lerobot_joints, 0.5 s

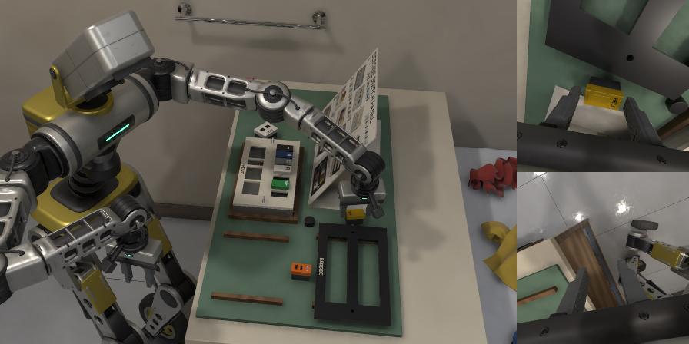R joints 95 55 -94 132 92 -88 -33, 320 -180 131, 0 0 -100, -94 -34 0, 40. L joints 89 24 -116 32 -77 86 -42, 576 359 54, -16 18 -97, -75 -66 0, 60. Torso joints 401. Base. Camera 1077 -799 1311, -43 61 -67, 81 58 1
{"right_j1.pos": 94.6, "right_j2.pos": 55.2, "right_j3.pos": -93.9, "right_j4.pos": 132.3, "right_j5.pos": 91.9, "right_j6.pos": -88.3, "right_j7.pos": -33.1, "right_grip.pos": 36, "left_j1.pos": 89.1, "left_j2.pos": 24.3, "left_j3.pos": -116.2, "left_j4.pos": 32.2, "left_j5.pos": -77.2, "left_j6.pos": 85.9, "left_j7.pos": -42.0, "left_grip.pos": 54, "t1.pos": 400.8, "forward.pos": 0.0, "left.pos": 0.0, "turn_left.pos": 0.0}

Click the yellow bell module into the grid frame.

{"right_j1.pos": 94.6, "right_j2.pos": 55.2, "right_j3.pos": -93.9, "right_j4.pos": 132.3, "right_j5.pos": 91.9, "right_j6.pos": -88.3, "right_j7.pos": -33.1, "right_grip.pos": 36, "left_j1.pos": 89.1, "left_j2.pos": 24.2, "left_j3.pos": -116.2, "left_j4.pos": 32.2, "left_j5.pos": -77.2, "left_j6.pos": 85.9, "left_j7.pos": -42.0, "left_grip.pos": 33, "t1.pos": 400.8, "forward.pos": 0.0, "left.pos": 0.0, "turn_left.pos": 0.0}
